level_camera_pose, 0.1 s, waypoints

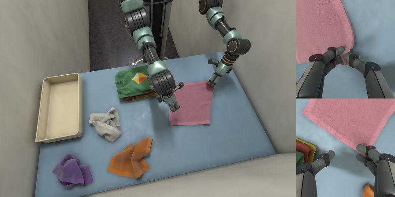R 107 649 261, 24 97 8, 55 -7 -83, 45, tips 0 -32 146, 12 30 147, -12 31 147. L 364 707 408, -19 95 -26, 52 32 79, 0, tips 0 3 145, 12 -9 148, -12 -10 146. Base. Camera 760, 0 92 40, 100 0 0
R527662315524597508555493417045t500500500i500500500m500500500 L591677352481595474552532579000t500500500i500500500m500500500 B500500500

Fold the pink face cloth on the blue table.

R528663316521597509570492429046 L591677352480593471552536578000t500472481i500527485m500522488
